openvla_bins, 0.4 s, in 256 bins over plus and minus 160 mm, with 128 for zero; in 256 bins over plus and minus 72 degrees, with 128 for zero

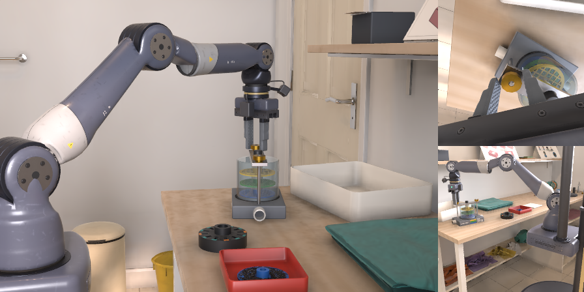R 95 -2 1496, 1 99 17, 70 11 -71, 37. Camera 391, 0 -99 -16

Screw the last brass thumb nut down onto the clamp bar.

128 128 128 127 42 113 86
